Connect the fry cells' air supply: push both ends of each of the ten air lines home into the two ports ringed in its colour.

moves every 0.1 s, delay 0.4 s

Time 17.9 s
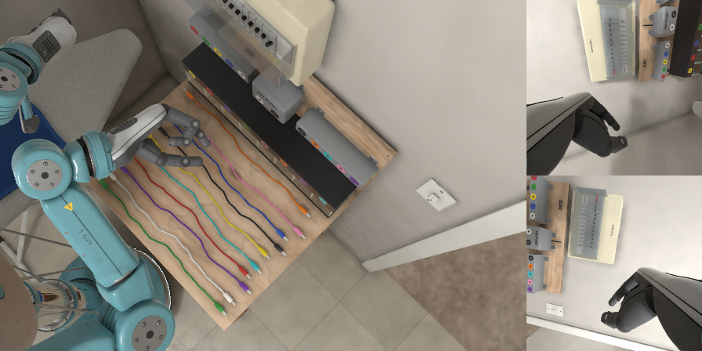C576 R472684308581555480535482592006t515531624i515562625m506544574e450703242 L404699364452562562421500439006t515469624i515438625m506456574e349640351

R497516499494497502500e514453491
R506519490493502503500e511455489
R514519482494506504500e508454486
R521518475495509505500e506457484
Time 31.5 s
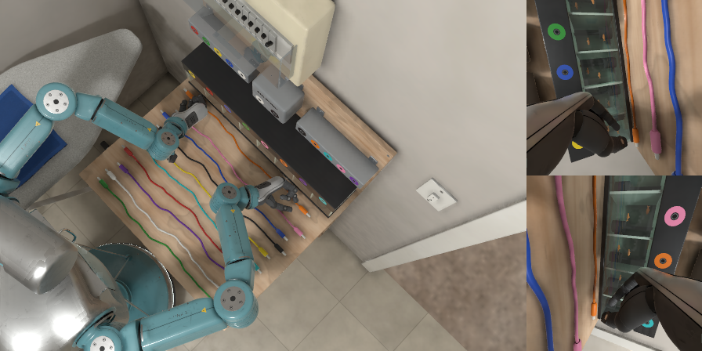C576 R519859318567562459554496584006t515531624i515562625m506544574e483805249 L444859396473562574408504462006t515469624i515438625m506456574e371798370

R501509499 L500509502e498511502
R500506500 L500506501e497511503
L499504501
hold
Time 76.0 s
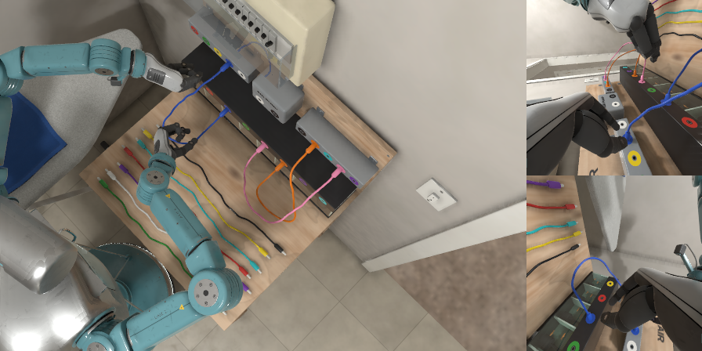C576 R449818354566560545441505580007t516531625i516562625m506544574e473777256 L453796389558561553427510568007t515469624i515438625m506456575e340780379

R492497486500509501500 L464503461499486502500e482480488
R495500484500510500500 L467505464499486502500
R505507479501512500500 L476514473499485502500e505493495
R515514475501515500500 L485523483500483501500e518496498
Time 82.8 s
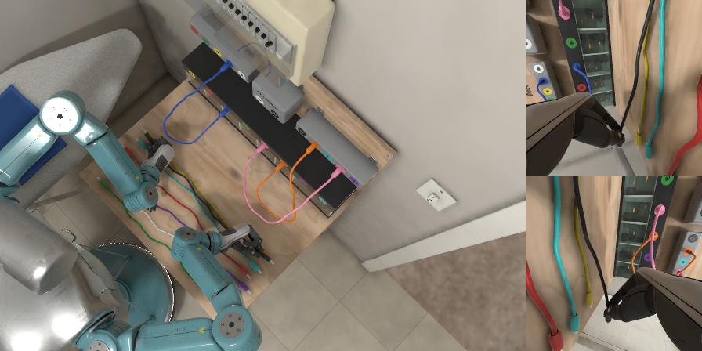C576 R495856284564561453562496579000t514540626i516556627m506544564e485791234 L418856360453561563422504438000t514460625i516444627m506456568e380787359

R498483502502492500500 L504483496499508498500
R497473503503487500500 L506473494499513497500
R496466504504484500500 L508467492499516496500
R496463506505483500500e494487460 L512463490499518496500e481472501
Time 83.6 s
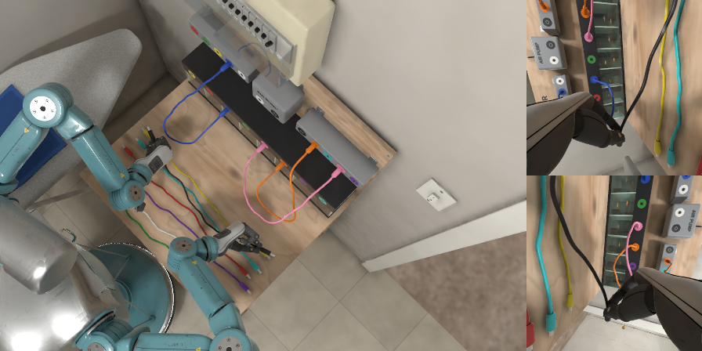C576 R493843286572563470544492589000t515540626i518556627m506545563e484787223 L422843358470564571411508455000t514460625i516444627m506456568e374779360

R496466517505482500500t502521492i503478491 L528466484499519495500
R496467518505482501500t502515495i503484495 L528466484499519495500e489490500
R496467518505482501500t502516495i503483494e496506485 L530467483499518496500e492491499
R494469518505482500500t502518493i503480492 L531469481499518495500e496495499
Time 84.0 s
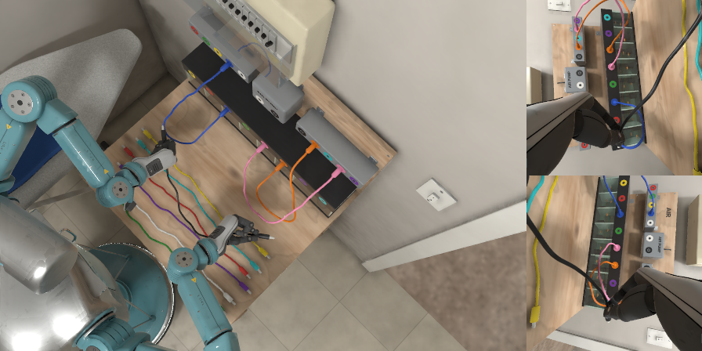C576 R491826294576565498515485598000t514541626i516556627m506545563e480784206 L435826351498567575402514484000t514460625i516444627m506456568e366769361

R493472519505481500500t502518494i502482494 L532472480499519495500e499499500
R492473520505481500500t501516495i501485495 L533473478499519495500e502501499
R493476520505482500500 L534476478499519495500e506504499
R495478521505482500500 L534478480499519495500m500500501e507505499
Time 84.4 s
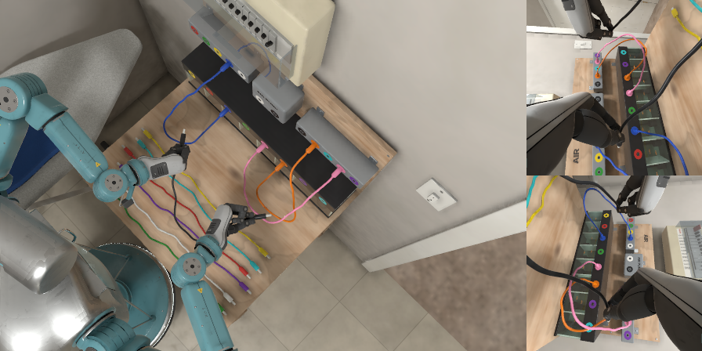C576 R489814302574565519493479598000t515540626i517555626m506545563e479785200 L446814345519567572402519507000t514460625i516444627m506456568e363765360

R502483524504482501500 L534483489499518495500
R514493528504484501500t502517494i503483494 L533493504499516496500
R525501531504486500500 L533501518499515496500m500500501
R532506532503487500500t503519493i504481493 L531507526499513496500
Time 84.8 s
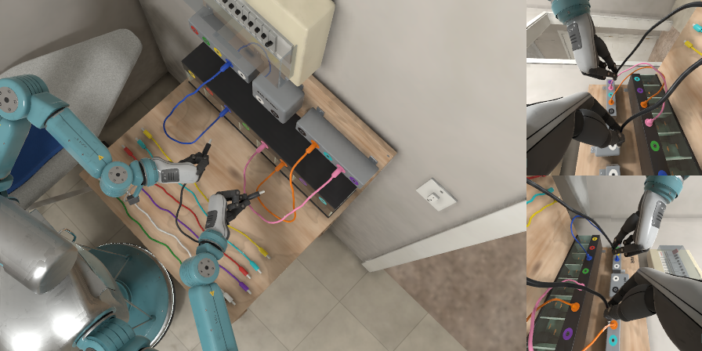C576 R486803311565563543467473590000t514540626i516555626m506545563e478785198 L462803335542566563409526533000t514460625i516444627m506456568e364766360

R534508532503488499500t503521492i504478491e514518530 L528510529499512497500
R534508531504490499500t501523491i501476490e517530534 L527510530500511498500
R532508528503491500500t500524490i498476489e513531535 L527508528500509498500e508504495
R526505523502494500500t504525489i503473487e508520531 L523504523500505498500
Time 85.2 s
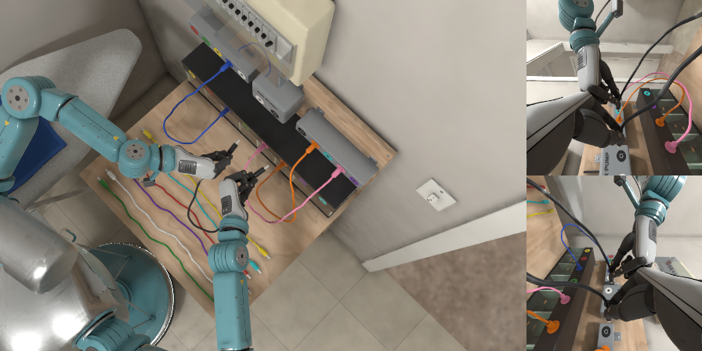C576 R492800324553561559448468579000t514541626i517556627m506545563e479783204 L476800337559563550421532552000t514460625i516444627m506456569e366771362

R518502518 L517499517500502498500
R511500512 L511499511e507505496
R507500507t504522491i504476490 L507500507e506509500
R504500503t503515495i502483494 L504501504m500500499
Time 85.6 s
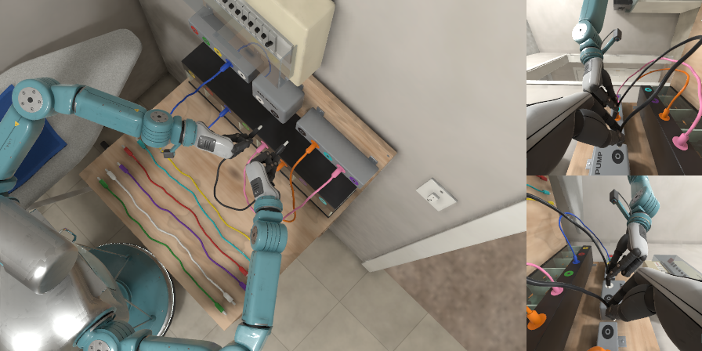C576 R506803337543558569438465570000t512543625i516554626m506545563e485793218 L488804349567562541430534563000t514460625i516444627m506456569e369777363

Rt503512496i502486495
hold
Lm500500499
hold
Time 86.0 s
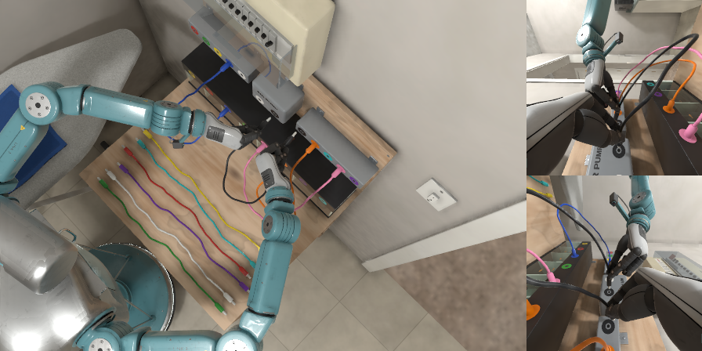C576 R510804342543558569437465569000t512543625i516554626m506545563e486796226 L493804354568561540431535563000t514460625i516444627m506456569e373779361

hold
R500500500
hold
hold
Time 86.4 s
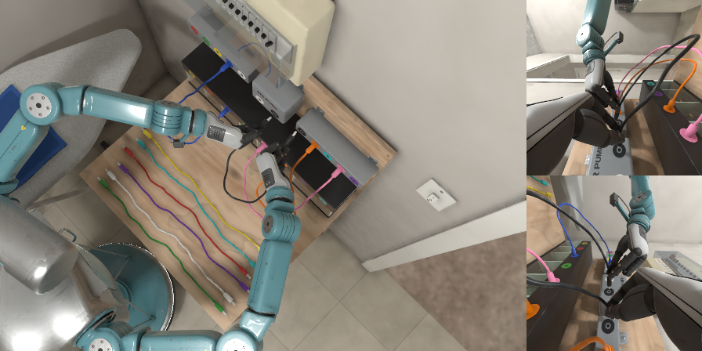C576 R510803342543558569437465569000t513543625i517554626m506545563e486796226 L493804354568561541431535563000t514460625i516444627m506456568e373779361

hold
hold
R506506501 L503500503
R511510501 L506500506
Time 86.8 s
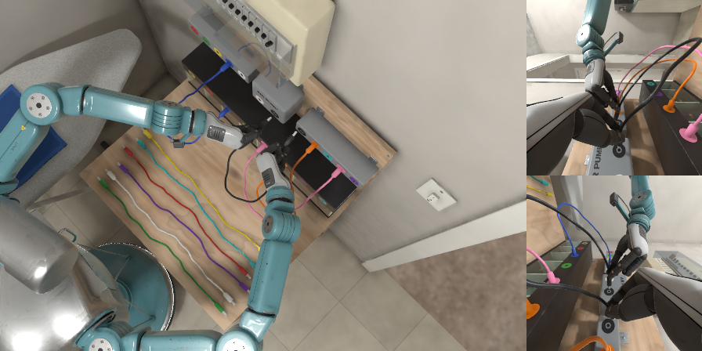C576 R510803342543558569437465569000t513543625i517554626m506545563e486796226 L493804354568561541431535563000t514460625i516444627m506456568e373779361

R510508502 L506501506
R505503502 L504500504
R502499502 L502499502
R502499503 L503500502
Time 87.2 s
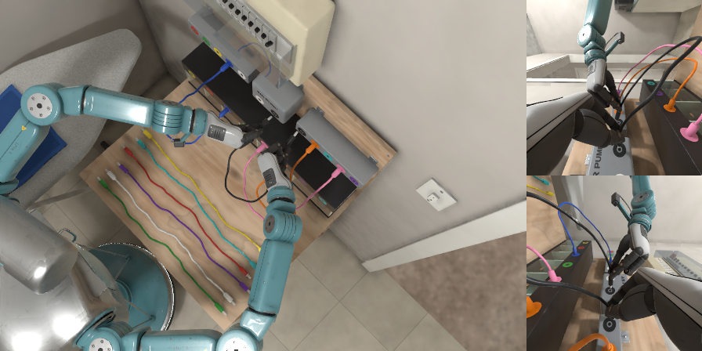C576 R512805342543558569437465569000t513543625i517554626m506545563e486797226 L493803355568561541431535563000t514460625i516444627m506456568e373779361

R502496505 L504500504
R501492507 L503501505
R501492505t503514495i502484494 L502500505
Rt503512496i501486495 L502501504500500500500
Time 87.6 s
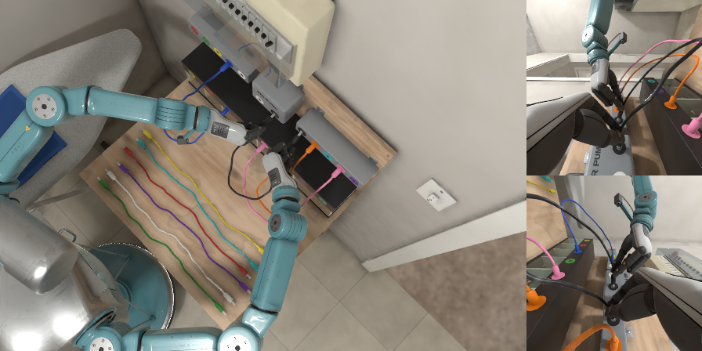C576 R514806343543558569437465569000t513543625i517554626m506545563e486799228 L495804356568561540431535563000t514460625i516444627m506456568e375782361

R503500503t503509498i501490497m500499502
Rm500499504 Lm500500501
Rt503509497m500499505
hold
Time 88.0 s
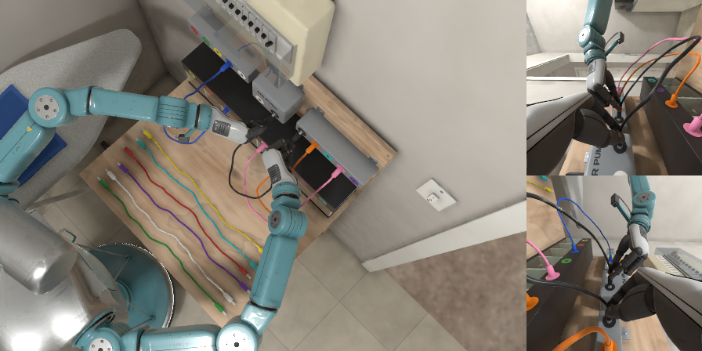C576 R514804344543558569437465569000t513543625i517554626m506545563e486798230 L496803357568561540431535564000t514460625i516444627m506456568e376784361

Rt502511497i501488496m500500503 Lm500500501
hold
hold
hold
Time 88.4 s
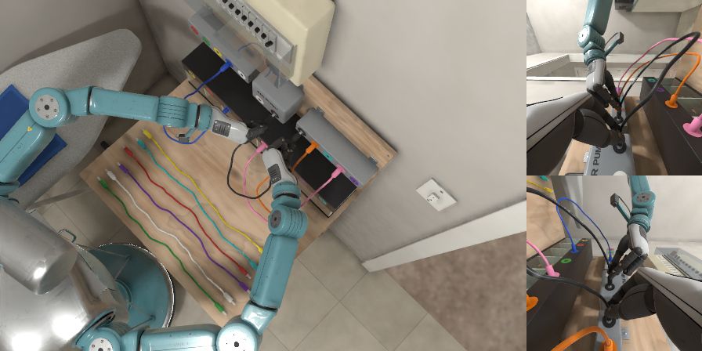C576 R514804344543558569437465569000t513541625i517553626m506544568e486798230 L496803357568561540431535564000t514460625i516444627m506456568e376784361

hold
hold
R503500503501501499500 L502501504502498498500
R503501503502503498500 L503502504505497496500
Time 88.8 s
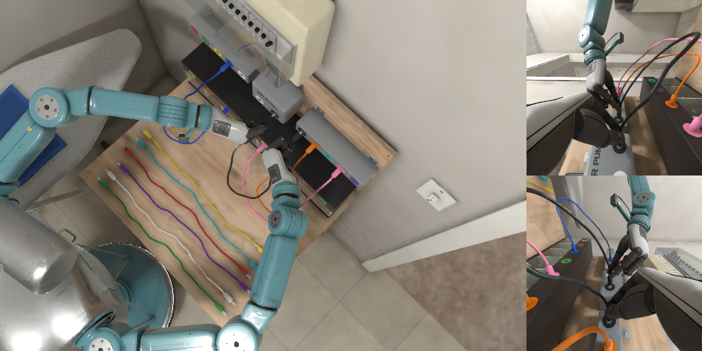C576 R514804344543558569437465569000t513542626i517554626m506544569e486798230 L496803357568561540431535564000t514460625i516444627m506456569e376784361

R504501503502504497500e500500498 L503503504506497494500e498495500
R505502504502504496500e499495497 L503505503506498494500e498509506
R504502504503504496500 L503505504506498493500e500522511
R505502504503505497500 L503504505507496493500e501531512
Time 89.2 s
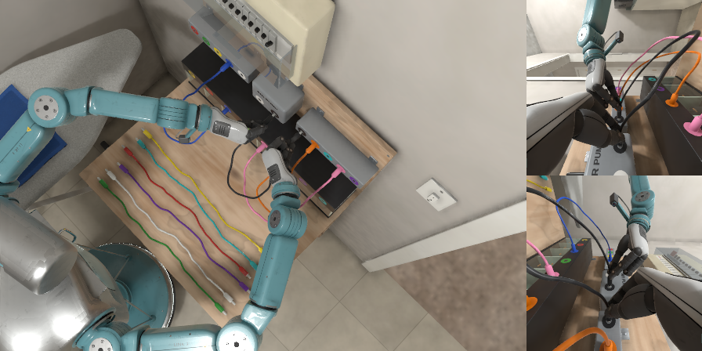C576 R514804344545557569437465570000t513542626i517554626m506544569e486798230 L496803357569558543431535563000t514460625i516444627m506456569e376781360

R505502504503505497500 L504503507508495492500e502534510
R506502505502504497500 L505502511507496493500e503526505
R508503507 L506503514e504514501
R510502508501501499500 L507503514e502505499
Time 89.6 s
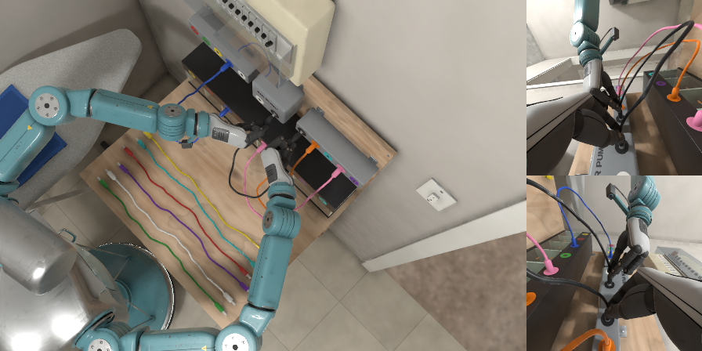C576 R514804345550553568439465571000t513542626i517554626m506544569e486796228 L496804357572549549432535565000t514460625i516444627m506456569e375785363

R513504509 L508505516e502501498
R514504510 L509506517
R515504510 L509506518501498500500
L509507518
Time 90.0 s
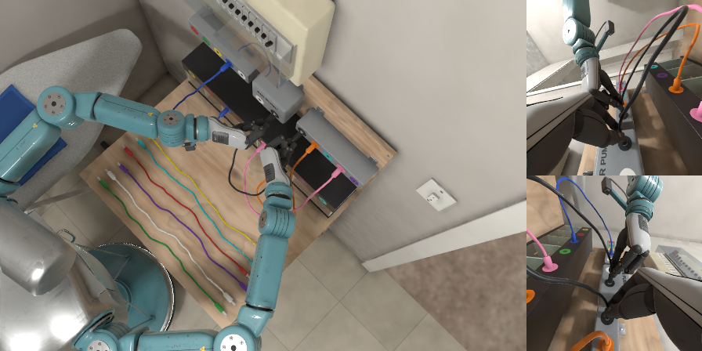C576 R514804345554550568441465573000t514542626i517554626m506544569e486794228 L497803358574540555433536565000t515460625i516444627m506456569e376795365

L509507518
hold
hold
hold
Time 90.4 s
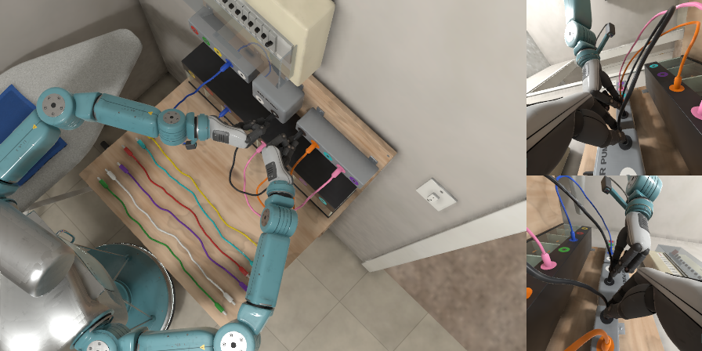C576 R515804346554550568441465573000t514541626i517554626m506544569e486796230 L497803358574539554434536566000t515460625i516444627m506456569e376796365

hold
hold
hold
hold
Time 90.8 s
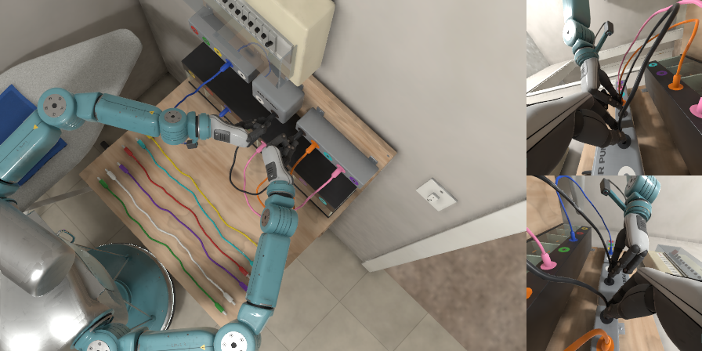C576 R515804346554550568441465572000t514541626i517554626m506544569e486796230 L498804359574539554433535566000t515460625i516444627m506456569e377796365

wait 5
R511505507499501500500 L506504513499499501500
R509504505499501501500 L505503511497500503500
R506503503498500503500 L503502506496501505500
R503501502497500504500 L501500502495501506500
R502500501497499504500 L500500499493502506500
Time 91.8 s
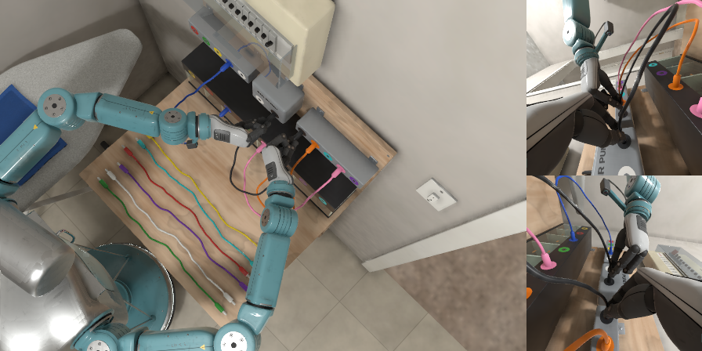C576 R515804346554550568441465573000t514541626i517554626m506544569e486796230 L498804359574539554433535566000t515460625i516444627m506456569e377795365

R500500500497499504500 L499499498493503507500
R499500500497498504500 L499498499494503506500e500473485
R499499499497498503500e500499504 L499497499494502505500e501487492
R499500500498499502500t502513496i502487496 L499499498495502504500t501490496i502513496e502498497
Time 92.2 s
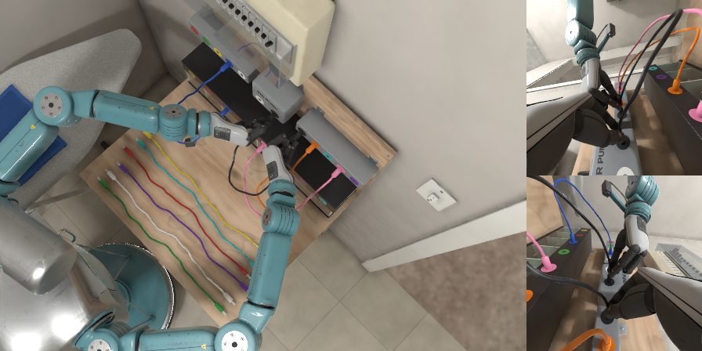C576 R515804346551554567442465573000t514541626i517554626m506544569e486795230 L498804359573546551433535565000t515460625i516444627m506456569e376789363

Rt502514495i502486495m500500499 L499499497
R499499499t503515495i503485495m500500498 L498499496499501501500
Rt503517495i503485495 Lt501488496i502513496
Rt503518494i503484494m500500498 L498500497t501487496i502513496
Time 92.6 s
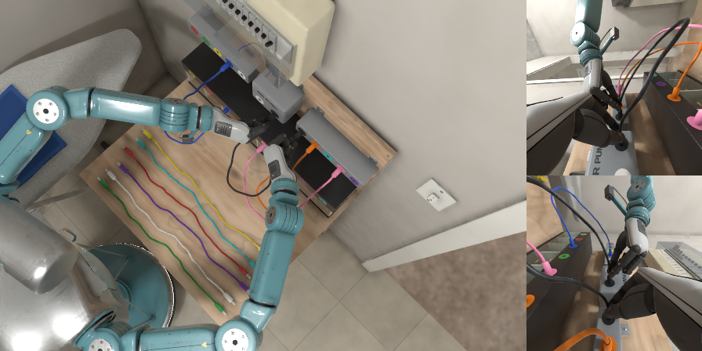C576 R515804346547559566442465573000t514541626i516554626m506544569e486794231 L497803358570556543432536564000t515460625i516444627m506456569e376779359

Rt502519493i502483493 Lt501485495i502514495m500500499
Rt501520493i501481492 Lt501484495i502515495
Rt500520493i499480492 Lt502483494i503516494
R497501499499499501500t500521492i498479491m500500499 Lt501482494i503518494m500500499
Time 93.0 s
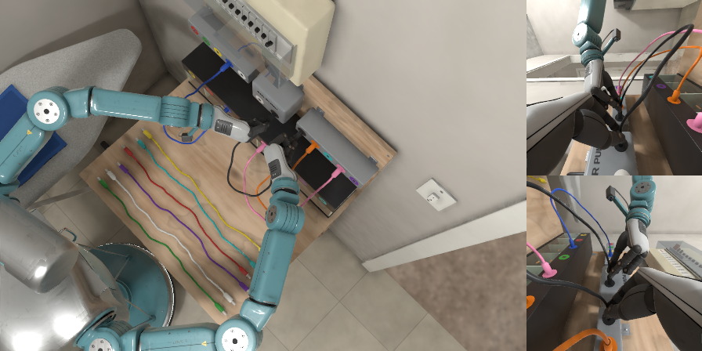C576 R515803346546560565442465573000t515541626i518553626m506544568e485794231 L497803358570558542432535564000t515461625i516445626m506456569e376779358

Rt501522492i500477491 Lt502481493i504519493m500500498
Rt502523491i502477490 Lt502481493i504520492
Rt504521492i504478491m500500498 Lt501479492i502521491
Rt503515495i503484494m500501498 Li499522491m500500499
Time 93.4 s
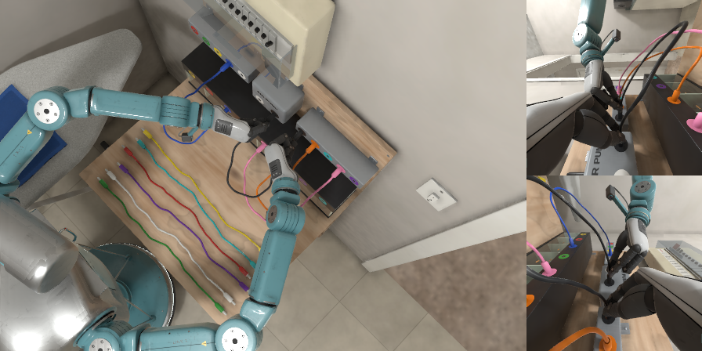C576 R515803346547560565442465574000t516542626i521554627m506544567e485794231 L497803358570558542432535564000t515461625i516445626m506456568e376779359

Rm500501498 Lt502478491i504523490m500500499
Rt503517494i503481493 Lt502477491i504524490m500500498
Rt503515495i502483494m500500499 Lt502475490i503525489
Lt502475489i504526488
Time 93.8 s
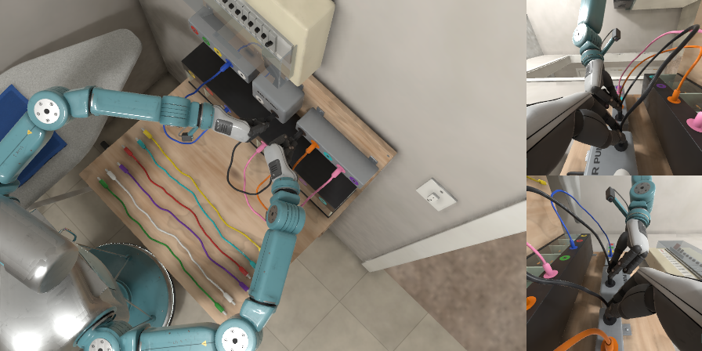C576 R515804346546561565442465573000t513543625i516554626m506544565e485794231 L497803358570558542432535564000t515461625i516445627m506456567e376780359

R499499499 Lt503474489i505527488m500499499
Lt503473488i505528487m500499499
hold
Lm500500499
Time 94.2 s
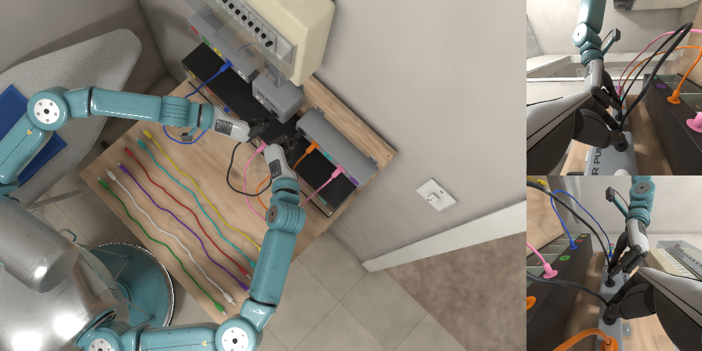C576 R515804346546561565442465573000t513542625i516554626m506545563e485794231 L497803358570558542432535564000t515460625i516445627m506456565e376780359

hold
hold
hold
Le500505504
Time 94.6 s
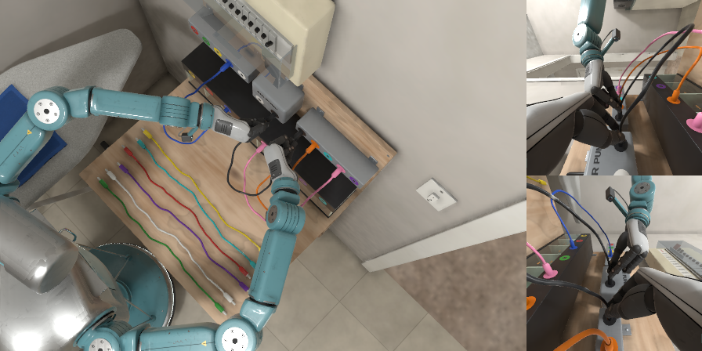C576 R515804346546561565442465573000t513542625i516554626m506545563e485794231 L497803358570558542432535564000t515460625i516445627m506455564e376780359

Rt503514496i502485495 Lt502475489i504526488
R500499500t503506498i501493497m500499504 L499500498t501486494i502516494m500501504
R501499500t503495499i500503499m500498508 L500500498t501501498i500500498m500502508
Rt502490499i499509500m500499507 Lt500508499i499493499m500500507
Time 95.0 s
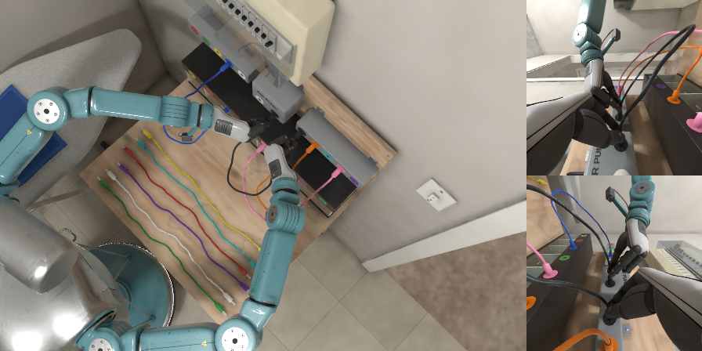C576 R515804346546561565442465573000t513542625i516554626m506545563e485794231 L497803358570558542432535564000t515460625i517445627m506455563e376780359

R500499499t503490499i499510499m500500506 L498499497t500508500i499492499m500500504
R497497496t502491498i499509498m500500502 L495497496t500508500i499492499m500500502
R496496490t501497499i500503499m500500502 L490495497t500503500i499497500m500500502
R496493482m500500502 L481493497m500500502e483481506
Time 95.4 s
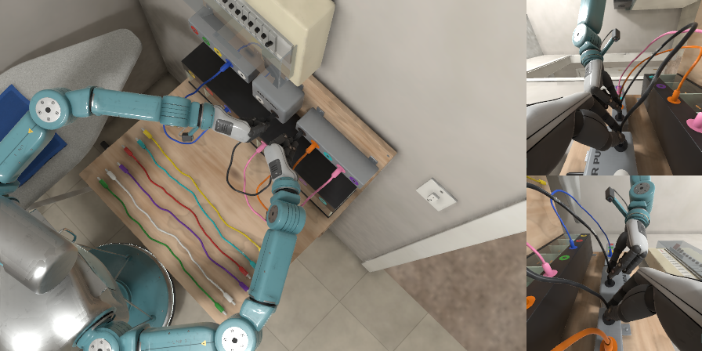C576 R515804346546561565442465573000t513539625i516555626m506543569e485794232 L498803359570558542432535564000t515462624i516444626m506457569e377782360

R495490473t500501501i500499501 L472491497t500499500m500500502e474475508
R493489466500501500500 L465491496500499501500i500501500e470479512
R490491463499503500500 L462493493500497502500e468492519
R481494462498506500500 L462495484499494502500m500500501e473502520
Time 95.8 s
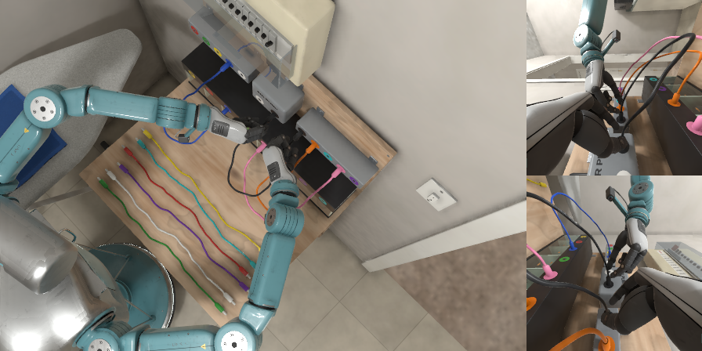C576 R514802343546561565442465573008t516530624i516564625m506543573e485794230 L495802357570559541432535564008t515469624i515437625m506456572e375779360

R471497463497508500500 L463497475499491502500e481500512
R464498462497511500500 L464497467500488503500
R461500463497512501500 L465498463501487503500
R460500464496512501500 L466500463500487504500
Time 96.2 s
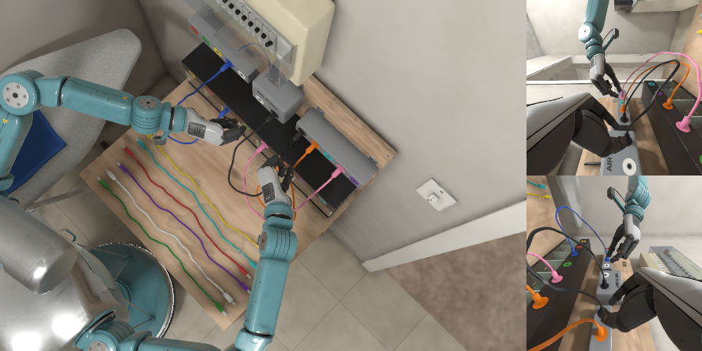C576 R511798328548561563444466576007t516531625i516563625m506543574e484792216 L480798355568559543430534562007t515469624i515437625m507456574e363772365

R463503467496513501500 L467503468500486504500e502478482
R471509473496514500500 L469509478500485504500e504480481
R481516480496515500500 L473516490500484504500
R492524488496516501500 L478524504500482505500
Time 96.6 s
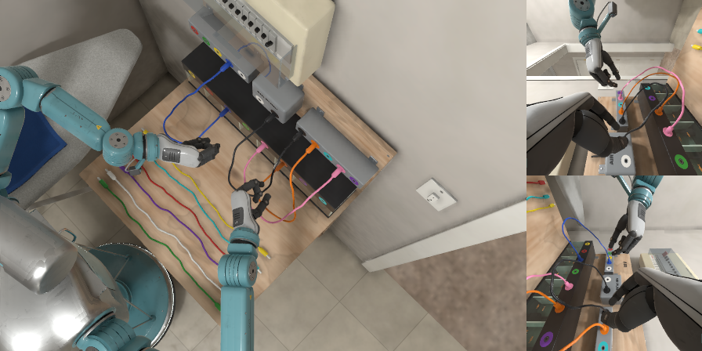C576 R496798312557563552457469585007t516531625i516563625m506543574e479788198 L464797341558561554419532550007t515469624i515438625m507456574e356770368

R499529494496517501500 L481530513500481505500
R502532497495517500500 L483532517500481505500
R502533498495517500500 L483533518500481505500e513503494
R502533497496518500500 L482533518500482505500e514504492
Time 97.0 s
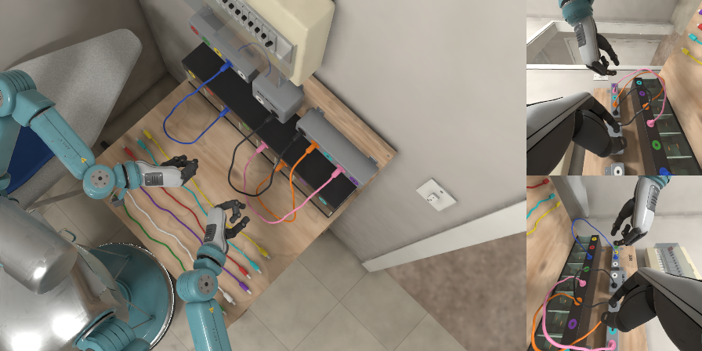C576 R486803300567565536475474593007t516531625i516563625m506543574e476789191 L451802334541564565409528530007t515469624i515438625m507456574e358762361

R502532496496518500500 L482532517501482504500
R503532497496517500500 L482532518501481504500
R503532497495517499500 L483533519500481505500
R504533497495517499500 L483532519500481505500
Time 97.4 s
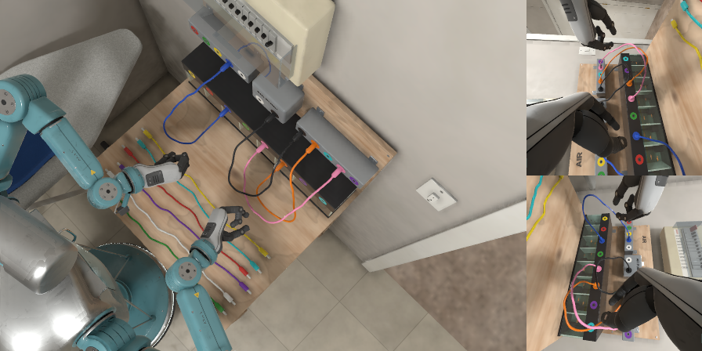C576 R487816298573567514500480598007t516531625i516563625m506543574e479787198 L443816341517566573402521504007t515469624i515438625m507456574e363763358

R504533497496517500500 L482532519500481504500e514515499
R504533497496518500500 L483533519500482504500e514516498
R503532497496518500500e502505541 L483533519500482505500
R503533497495517500500e500507538 L482532519500481505500
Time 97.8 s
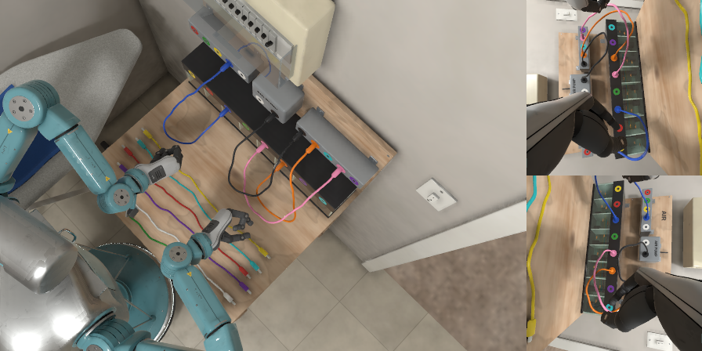C576 R488830295574566491525486596007t516531625i516563625m506543574e482785213 L434830349492566574404515477007t515469624i515438625m507456574e369768357

R504532496496517500500e499512535 L482532519500482504500
R504531496496516499500 L483530518501483504500
R504527497496514499500 L485527516500485504500
R503519498497510500500 L490519512500489502500
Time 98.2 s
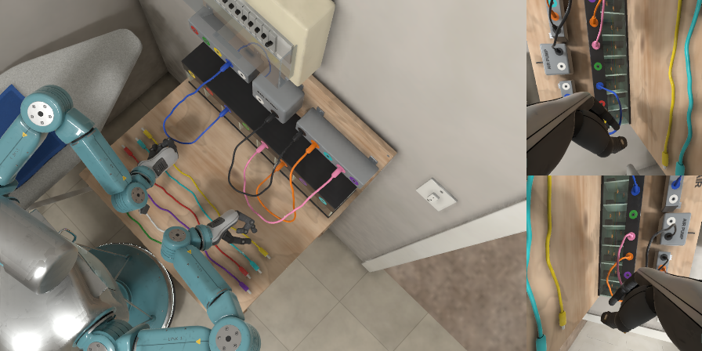C576 R489844293569565468549491587007t516531625i516563625m506543574e484787230 L425844357468565569413509452007t515469624i515438625m507456574e375775357

R501511499499506500500 L494511507500493501500
L497504502
R500501500 L499501500
hold
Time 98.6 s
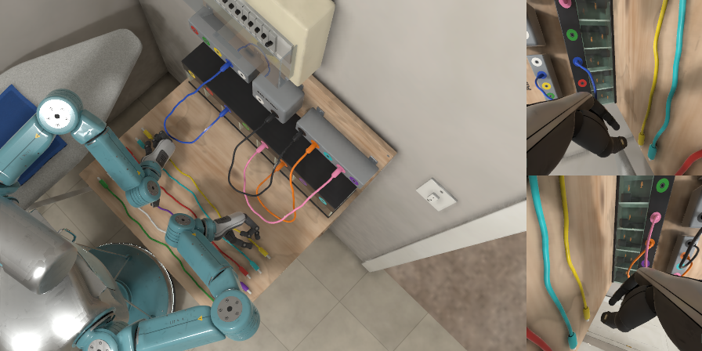C576 R491857291560562449568496574007t516531625i516563625m506543574e483794244 L417856364448563558428504431007t515469624i515438625m507456574e379785359

hold
hold
hold
hold
hold
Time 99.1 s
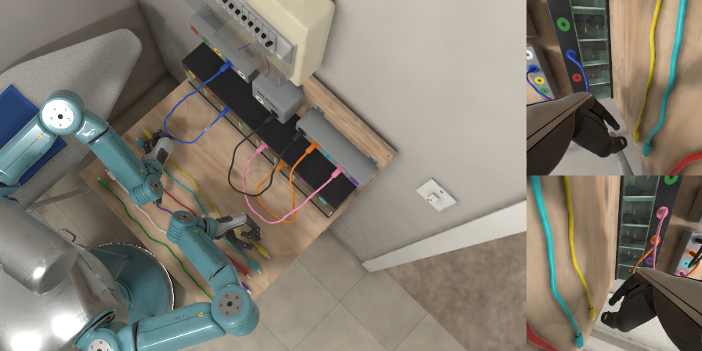C576 R491858291559562448569496572007t516531625i516563625m506543574e483795245 L416858365447562557429504429007t515469624i515438625m507456574e379787359

R502505498 L500505503
R504511497 L499511506
R506517496 L497518507500500501500
R506519496499500501500t500503500i500497500 L497520508t500498500i500502500
R505517497t499505500i500495500 L497518506t500496500i500505500
R503513498t499505500i500495500 L498513503t500496500
R501508499t500505500i501495500 L499508501t500496500i501505500
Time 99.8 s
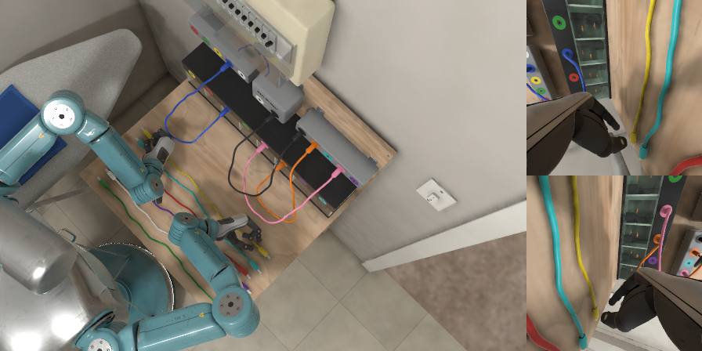C576 R492862290559562448569496572007t516531625i516563625m506543574e484798244 L416862367446562557429504429007t515469624i515438625m507456574e379789360

R500505499t500505500i501495500e500499502 L500504500t500496500i501505500
Rt501505500i501495500 Lt501496500i501505500
Rt501506500i501494500 L500502500500500500500t501496500i501506500
Rt501507498i501492498 Lt501500500i501506499
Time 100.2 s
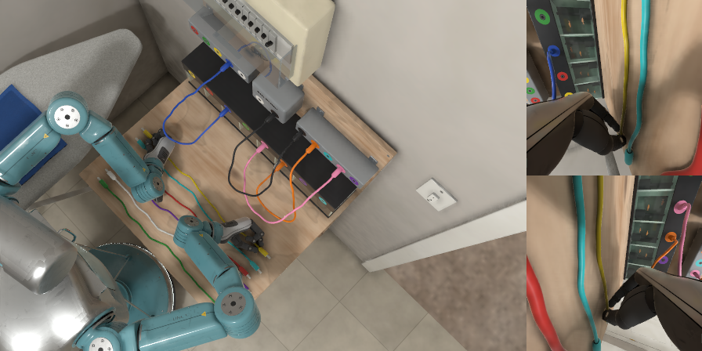C576 R494867289558562447569497572000t514536625i516558626m506544574e484801244 L415868368446562557429504429000t514465624i516442625m507456574e380793361

Rt502510497i502489497m500500498 Lt502492498i502510497m500500499
Rt502510497m500500497 Lt502491498i502510497m500500498
Lm500500497
Rm500500498 Lm500500497
